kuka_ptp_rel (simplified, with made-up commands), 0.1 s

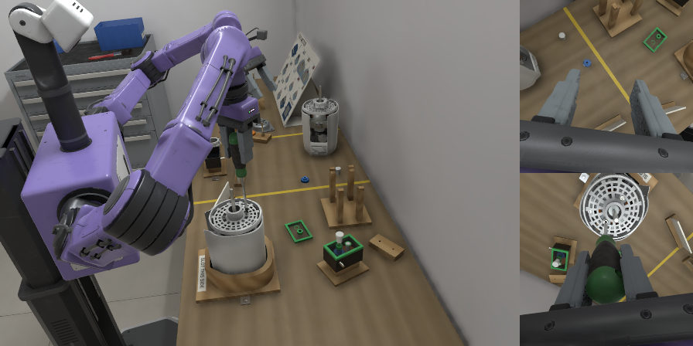R joints 142 47 78 106 82 133 156, 386 -173 344, 0 1 -100, -58 82 1, 33. L joints 114 58 94 97 85 93 -39, 548 193 315, 34 -47 -82, -81 -58 -1, 58. Torso joints 641. Base. Camera 268 -883 763, 18 82 -55, 96 -27 -9

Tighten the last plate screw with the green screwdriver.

R: PTP_REL {A1 0.41, A2 -0.32, A3 -0.70, A4 -0.30, A5 0.41, A6 -0.11, A7 -12.92}
R: GRIP(0.3)
L: PTP_REL {A1 -0.04, A2 -0.07, A3 -0.02, A4 -0.10, A5 0.00, A6 -0.02, A7 -0.03}
